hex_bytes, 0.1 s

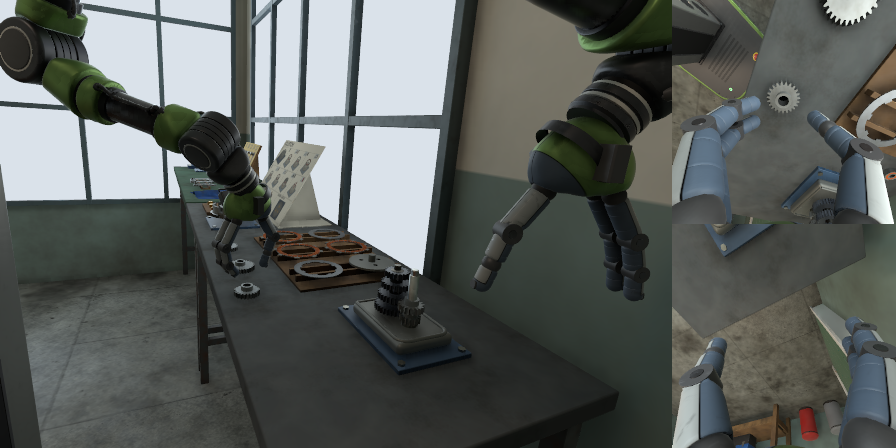R 226 130 354, 0 100 0, 100 0 7, 126, tips 0 -75 146, 12 74 147, -12 74 147. L -152 255 685, 0 100 0, 72 0 70, 52, tips 0 35 146, 12 -34 147, -12 -34 147. Base. Camera 319, 1 24 97, 100 -6 0

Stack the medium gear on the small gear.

8008008008008008000008008008008008008008008008008017FD86E800800800967800800800800800800800800800800800800
